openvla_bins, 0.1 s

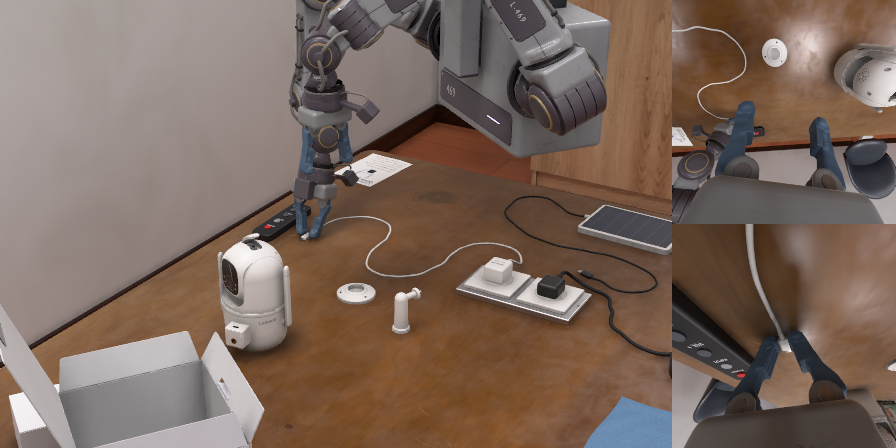R -50 10 2010, -14 97 20, 83 23 -51, 10. L -16 -101 1718, 2 90 43, -81 26 -52, 61. Base. Camera 889, -2 -90 -43

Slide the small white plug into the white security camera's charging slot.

128 127 128 128 128 128 19 128 128 128 128 128 128 216 128 128 128
